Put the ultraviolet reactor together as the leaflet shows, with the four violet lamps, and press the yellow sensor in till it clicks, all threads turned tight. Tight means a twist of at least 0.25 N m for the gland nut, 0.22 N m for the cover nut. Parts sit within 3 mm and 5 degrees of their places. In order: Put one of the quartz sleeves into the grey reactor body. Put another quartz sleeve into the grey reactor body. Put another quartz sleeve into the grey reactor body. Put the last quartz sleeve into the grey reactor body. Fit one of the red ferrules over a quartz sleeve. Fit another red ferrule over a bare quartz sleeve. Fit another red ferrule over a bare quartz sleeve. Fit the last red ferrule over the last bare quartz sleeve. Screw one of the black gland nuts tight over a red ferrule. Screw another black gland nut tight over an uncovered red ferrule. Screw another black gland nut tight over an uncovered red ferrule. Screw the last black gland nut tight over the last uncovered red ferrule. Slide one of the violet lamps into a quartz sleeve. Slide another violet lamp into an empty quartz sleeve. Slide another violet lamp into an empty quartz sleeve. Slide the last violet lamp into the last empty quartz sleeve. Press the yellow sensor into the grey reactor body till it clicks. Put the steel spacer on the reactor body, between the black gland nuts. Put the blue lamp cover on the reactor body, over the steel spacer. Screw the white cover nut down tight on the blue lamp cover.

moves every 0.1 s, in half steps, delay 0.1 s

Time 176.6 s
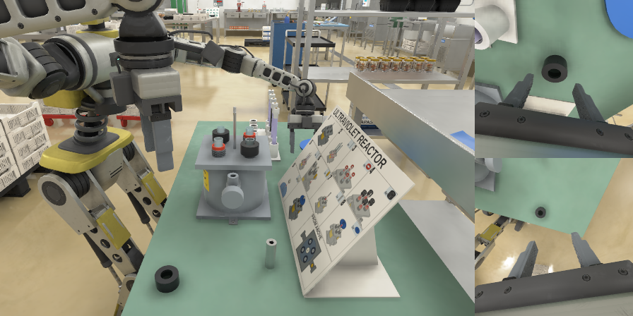C527 R471551348500600500547500412058e401510342 L557618491499594466600500497067e496549542

hold
L500506500
L498526499
L498542499
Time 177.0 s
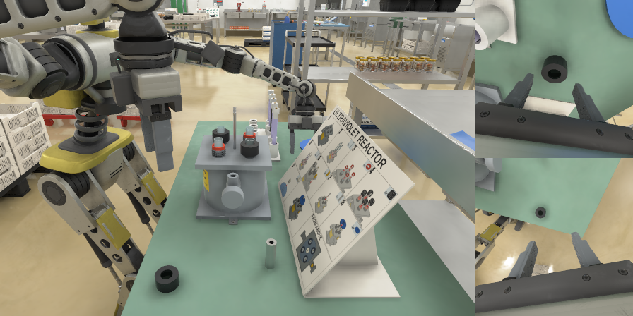C527 R471551348500600500547500412058e401510342 L557620491499594466600500497067e496549542

L501542498
L500532500
L500516500
hold
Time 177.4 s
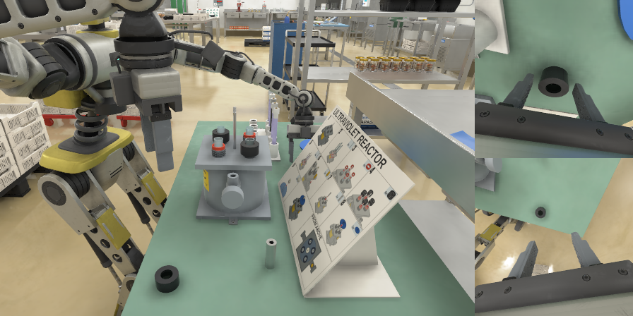C527 R472551348500600500547500412058e401510342 L557628490499594466600500497067e496553539

hold
L500500500500500500460
L500500500500500500460
L500500500500500500460
L500500500500500500490
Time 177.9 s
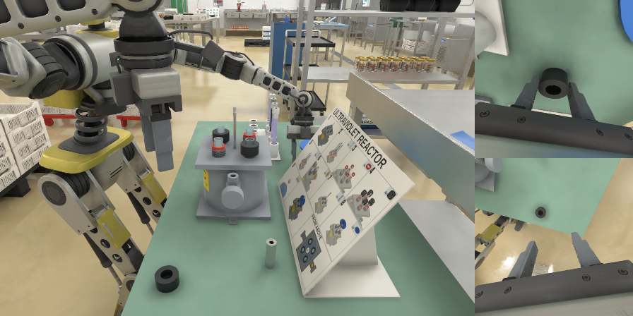C527 R472551348500600500547500412058e401510342 L557628490499594466600500497047e496554539

L500498500500500500490
L500474500500498500490e503480511
L499440498500494500500e503462526
L488408490500486500500e498446543
L475390478500478500500
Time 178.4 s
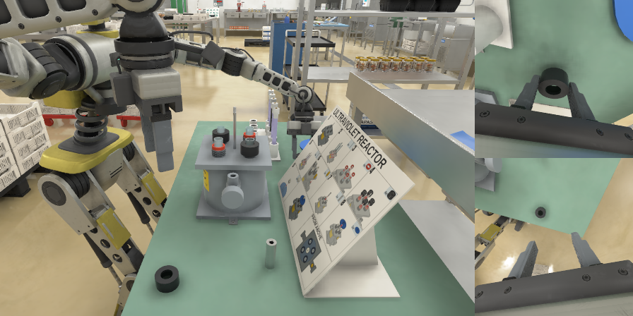C527 R472551348500600500547500412058e401510342 L557624490500594466600500499047e496549541

L458388465500472500500
L445394454499468502500
L436404448499464502500
L430412442499462502500
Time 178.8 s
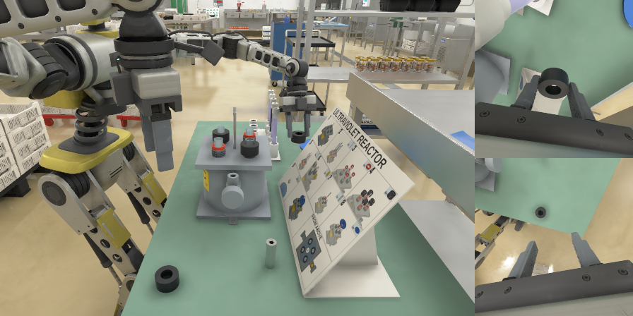C527 R471551348500600500547500412058e401510342 L550600484506594466599499517047e494536552

L423418435499462502500
L422422433499462502500
L418430432499462502500
L416438431499464502500
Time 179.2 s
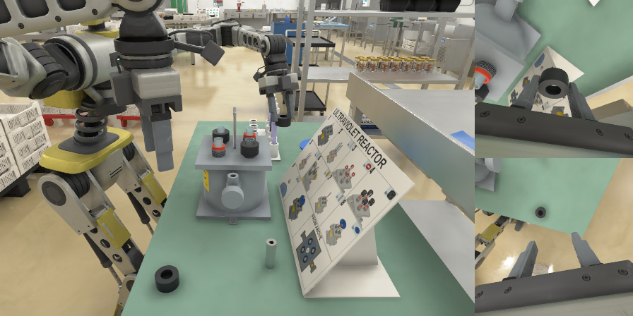C527 R471551348500600500547500412058e401510342 L532579469517594470588500547047e493526552

L421460435500472500500e512458452
L431484444502480501500e512466447
L443502454499484502500
L453510461499488502500
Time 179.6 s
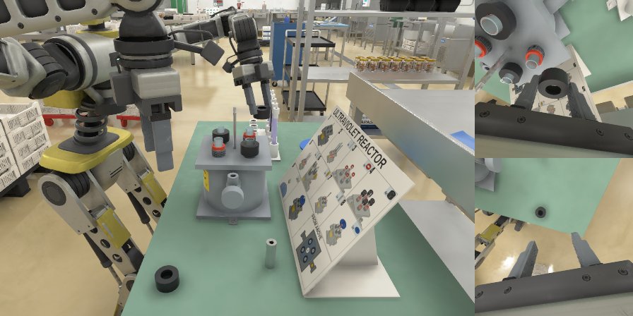C527 R471551348500600500547500412058e401510342 L515570455523594474576499565047e496517541

L470508474
L488504490
hold
hold
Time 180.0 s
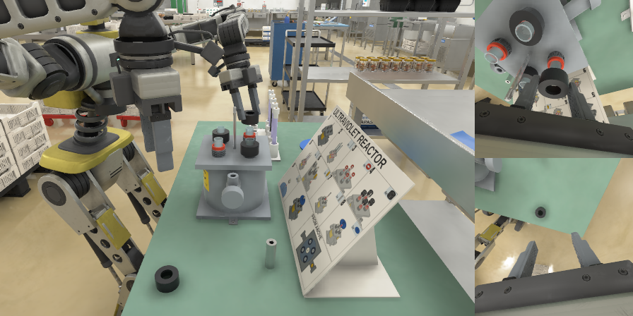C527 R471551348500600500547500412058e401510342 L508571449524594476573500569047e497517535

L500518500
L500536500
L500540500
L501534498
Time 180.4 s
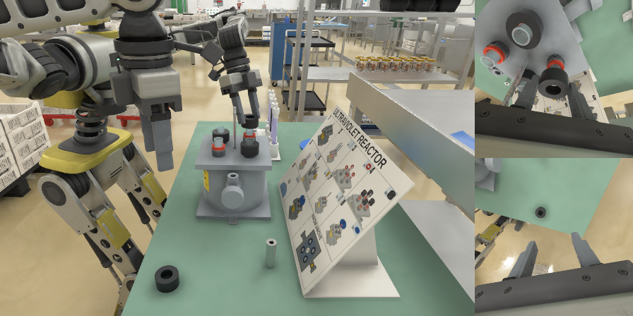C527 R471551348500600500547500412058e401510342 L508575450523594475573500569047e498519535

L500530500
L500526500
L500516500
hold
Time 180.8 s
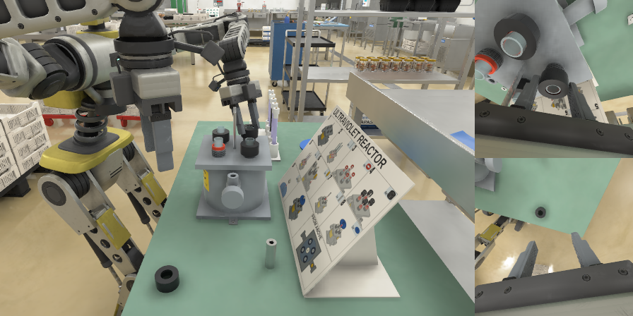C527 R472551348500600500547500412058e401510342 L508582449523594475573500569047e499522535

L500500500500498500500
hold
hold
L500500500500542500500
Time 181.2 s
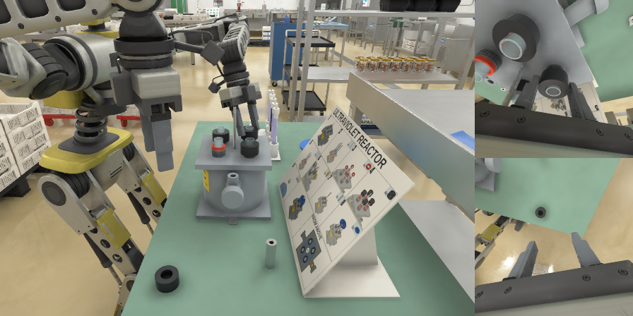C527 R471551348500600500547500412058e401510342 L508583449524594475572500569047e499522534

L500500500500584500500e495512532
L502500501500596500500
L502500501500596500500
L502500501500598500500
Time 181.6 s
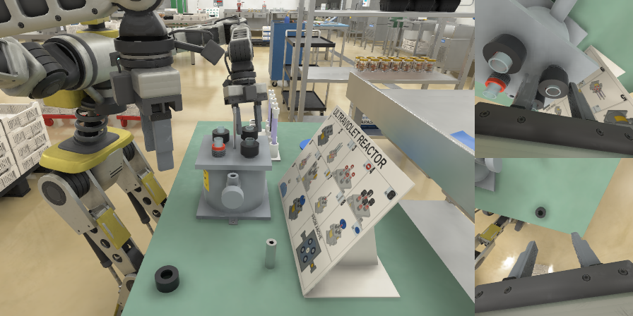C527 R472551348500600500547500412058e401510342 L508583449509594467596500526047e498525539

L502502501500598500500
L502502501500600500500
L502502501500602500500
L502502501500602500500
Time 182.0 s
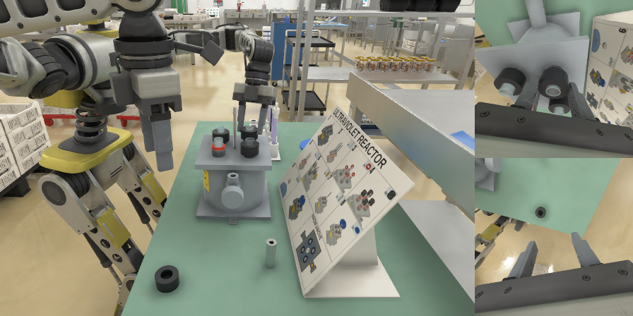C527 R471551348500600500547500412058e401510342 L508583449484594470588500453047e499530536

L502502501500602500500
L502502501500602500500
L502502501501602498500e502492430
L502502501501602498500
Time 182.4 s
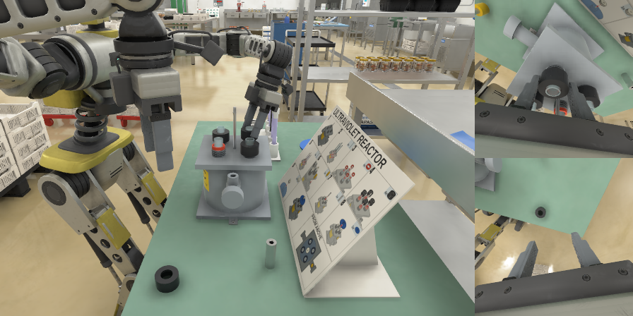C527 R471551348500600500547500412058e401510342 L508583449467594490530500405047e501532523

L502502501501604498500
L502502501498604499500
L502502501500602500500
L502502501500572500500
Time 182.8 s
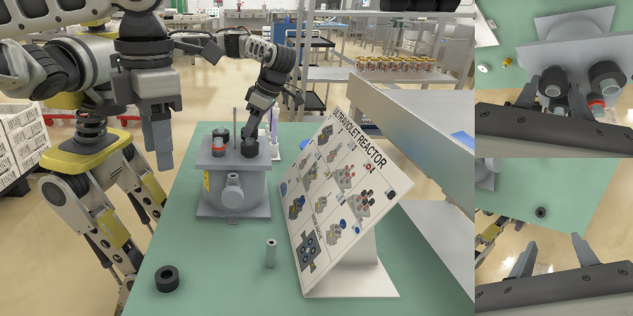C527 R471551348500600500547500412058e401511342 L508583449469594516453500412047e500531508

hold
hold
L502502501498452499510
L502502501498402499500
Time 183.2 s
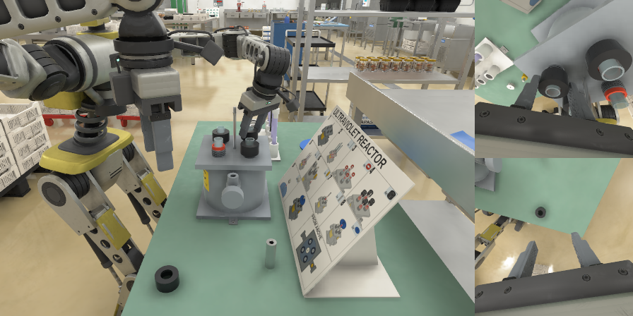C527 R471551348500600500547500412058e401511342 L508583450476594525428500431047e500531505

L502502501500384500500e509504561
Re498494499 L500498500500384500500
L498498499500384500500e502502576
L500502500500384500500
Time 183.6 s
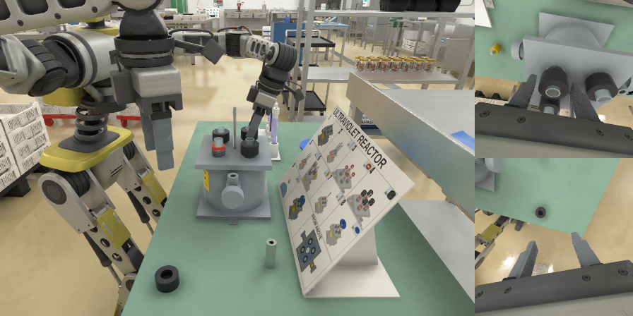C527 R472551348500600500547500412058e401509342 L508583449466594500500500400057e501532517

L501498498500384500500
L500502500499384502500e488488567
L500498500499388502500
L499498502499394502500
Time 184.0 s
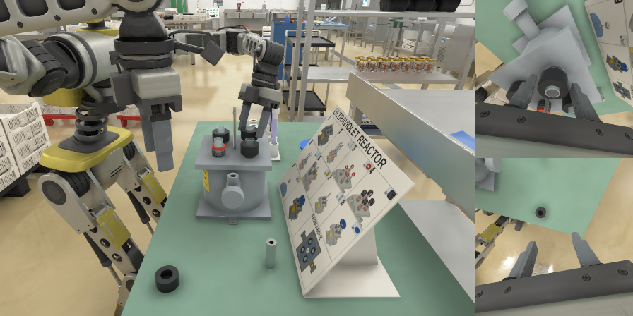C527 R471552348500600500547500412058e401510342 L508584449479594474578500437057e500531533

L500498500500398500500
L500500500500400500500
L501500498500402500500
L500500500499404502500
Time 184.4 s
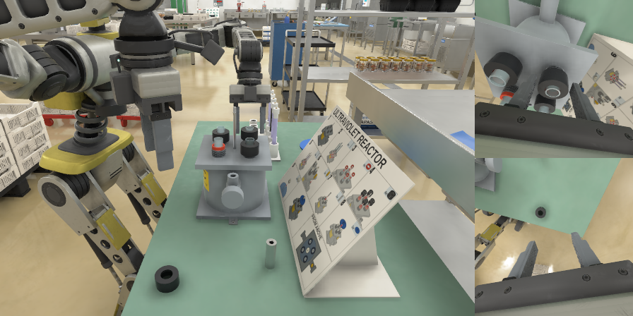C527 R472551348500600500547500412058e401511343 L508583450504594466599500510057e498526540

L500500500499410502500
L500500500500442500500
L500500500
hold
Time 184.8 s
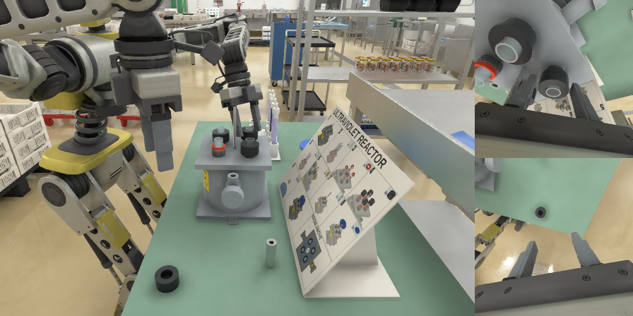C527 R471551348500600500547500412058e401511343 L508583449522594474576500565057e498522535

hold
L500500500500542500460
L500500500500582500460
L500502500500594500460
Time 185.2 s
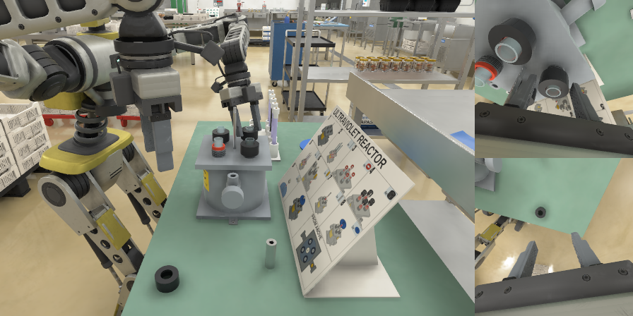C527 R471551348500600500547500412058e401511343 L508583449519594472583500556056e498523537

L500502500500596500490
L502502501500598500490
L502502501500602500490
L502502501500606500500
